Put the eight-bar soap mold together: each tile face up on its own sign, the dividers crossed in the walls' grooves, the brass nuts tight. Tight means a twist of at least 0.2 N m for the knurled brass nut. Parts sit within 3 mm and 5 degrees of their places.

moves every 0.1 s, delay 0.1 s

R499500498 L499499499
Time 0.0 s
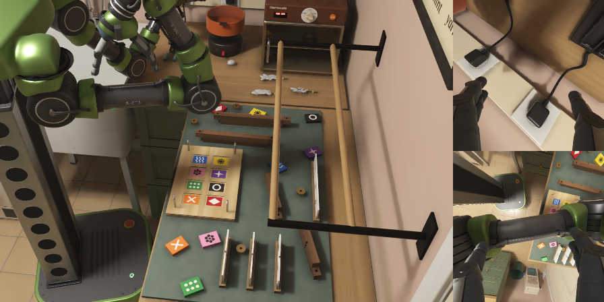C544 R439664500500600500598500519126t500425646i512574647m488574647e484689510 L462739732546554570419559508126t500575645i512426647m488426647e408754640

R499499498
R499497498
R499494499e500496500 Le499496497
R499491499e500492500 Le497494496
R498487499e500489500 Le496491494
R498485498e500486500 L499500498e495490493
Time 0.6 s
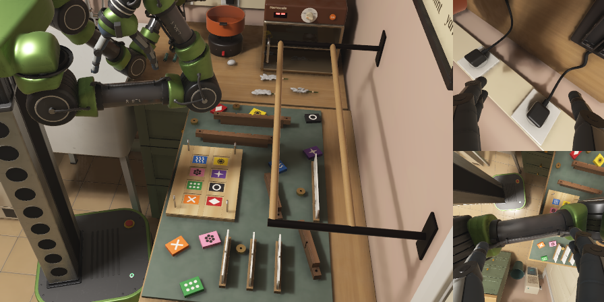C544 R439662500500600500598500519126t500425646i512574647m488574647e484687510 L462739732546554570419559508126t500575645i512426647m488426647e407752639

R499481498e500483500 Le494488492
R499479498e500481499 Le494486491
R499477499e500478500 Le493484491
R499475499e500477500 L499500499e493482490
R499473499e500475500 Le493481490
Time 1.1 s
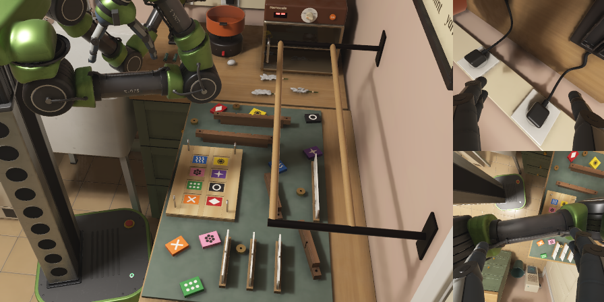C544 R439653500500600500598500519126t500425646i512574647m488574647e484678510 L462739732546554570419559508126t500575645i512426647m488426647e405746635

R499472498e500474499 Le493480490
R499471498e500473499 Le493480491
R499471498e500473499 Le493479491
R499471499e500473500 Le493479491
R499472499e500474500 Le494478492
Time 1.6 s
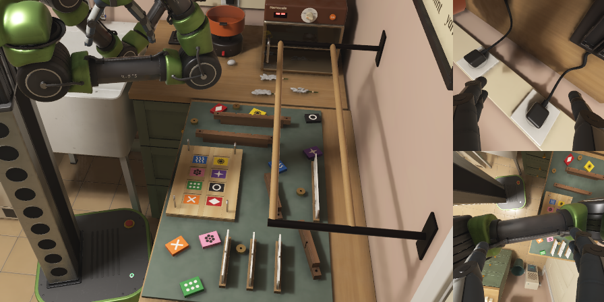C544 R439641500500600500598500519126t500425646i512574647m488574647e484666510 L462739732546554570419559508126t500575645i512426647m488426647e402738632

R498474499e500475500 Le494478492
R498475498e500477499 Le495478493
R498477498e500479499 L499498499e495479494
R499479498e500481499 Le496481494
R499482498e500484500 Le497484496
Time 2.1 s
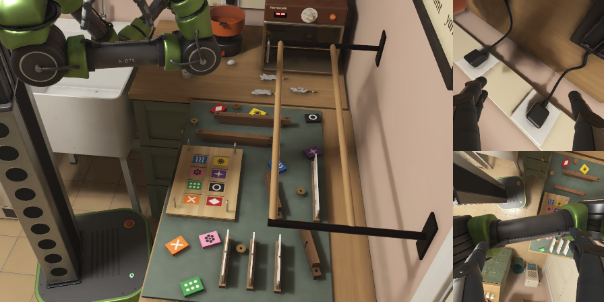C544 R439631500500600500598500519126t500425646i512574647m488574647e484656510 L462739732546554570419559508126t500575645i512426647m488426647e399729629

R499485499e500487500 Le498487497
R499488499
R499492499e500493500 Le499493498
L499498498
hold
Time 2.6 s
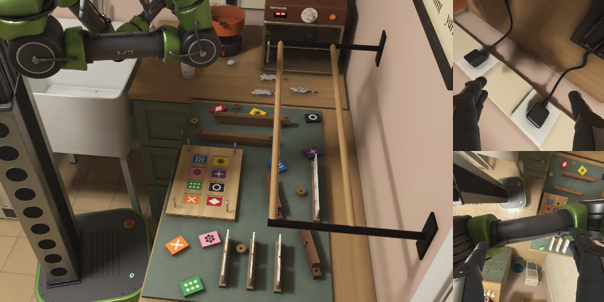C544 R439627500500600500598500519126t500425646i512574647m488574647e484651510 L462739732546554570419559508126t500575645i512426647m488426647e398726627

R499499498
hold
hold
Rt500507500i500493500m500493500 L500495498502499505500t500492500i500508500m500508500
R499500499500500501500t500512500i500488500m500488500 L501491495504497511500t500488500i500512500m500512500
R500501502501500506500t500511500i500489500m500489500 L503483490508494518500t500489500i500511500m500511500
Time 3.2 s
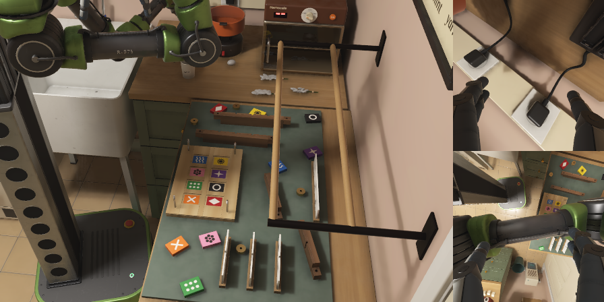C544 R439626500500600500598500519118t500432646i512566647m488566647e484651510 L462738731543555571417555508117t500568646i512434647m488434647e399725627

R503503506502501512500t500510499i500490499m500490499 L504474485512491523500t500489500i500511500m500511500
R507507513503502522500t500511500i500490500m500490500 L508461477516489525500t500489500i500511500m500511500
R512510518505504529500t500507501i500495501m500495501 L512452469519488525500t500489500i500511500m500511500
R516514523506506536500t500502500i500498500m500498500 L516448461520489520500t500490500i500510500m500510500
R518516526507508539500t500505500i500496500m500496500 L519449455520490514500i500505500m500505500
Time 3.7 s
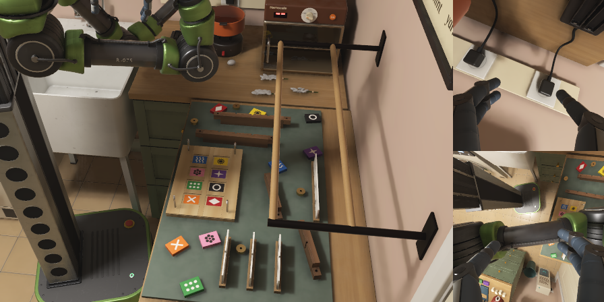C544 R442629506469595505594530516093t500445646i512555647m488555647e481667507 L465724722514548587403523503084t500551646i512450647m488450647e409722624

R519518528507509540500t500517500i500487500m500487500 L520453450519493507500t500499500
R520520529506511540500t500502500i500499500m500499500 L521457447518496502500t500494500i500505500m500505500
R522521529506512540500t500496499 L522462444516499496500t500484498i500513499m500513499
R523523530505514540500t500492499i500505499m500505499 L522467442515502491500t500496500i500503500m500503500
R524525530504515540500 L522473439513505485500t500505500i500496500m500496500
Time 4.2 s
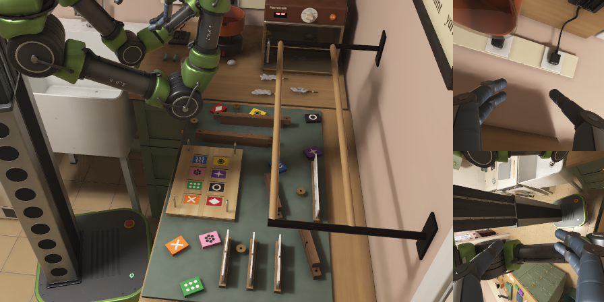C544 R450637519424562520564576508086t500448646i512552647m488552647e469694502 L474706701508526596402521503062t500539645i512460646m488460646e414723614

R525526531504516539500 L521478438511508480500
R526527531503517539500 L519482438508511473500i500496500m500496500
R527527532503517539500 L516487440504512467500
R528528532503518539500 L512491446500512462500
R530529533502519538500 L508494453496510460500
